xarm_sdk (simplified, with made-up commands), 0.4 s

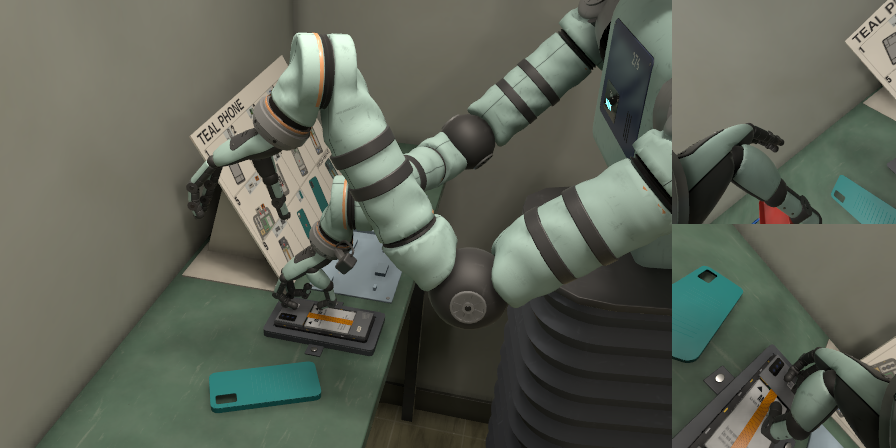R 480 39 27, -18 2 -98, 97 -14 -18, 19, tips 14 18 91, 14 61 92, 5 36 62. L 535 188 284, 0 0 -100, -100 0 0, 81, tips 13 10 103, 18 -89 104, 3 -90 105. Base. Camera 346 899 695, 9 -86 -51, -99 -11 1
right.set_servo_cartesian([480.1, 38.5, 26.8, -169.7, 0.1, 82.1])
right.set_gripper_position(195)
right.move_thumb(13.9, 17.6, 90.6)
right.move_index(14.3, 61.0, 92.0)
right.move_middle(5.5, 36.4, 61.9)
left.set_servo_cartesian([535.1, 188.2, 283.9, 179.9, 0.0, -90.0])
left.set_gripper_position(850)
left.move_thumb(12.7, 10.3, 103.3)
left.move_index(17.8, -89.0, 104.3)
left.move_middle(3.4, -89.5, 105.3)
base.move(0.0, 0.0, 0.0)

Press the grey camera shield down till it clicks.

right.set_servo_cartesian([479.7, 38.1, 8.9, -169.7, 0.1, 82.1])
right.set_gripper_position(202)
right.move_thumb(13.9, 17.1, 90.7)
right.move_index(14.3, 61.0, 91.9)
right.move_middle(5.5, 37.0, 61.2)
left.set_servo_cartesian([534.4, 187.8, 284.4, 179.8, 0.1, -90.0])
base.move(0.1, 0.0, 0.0)
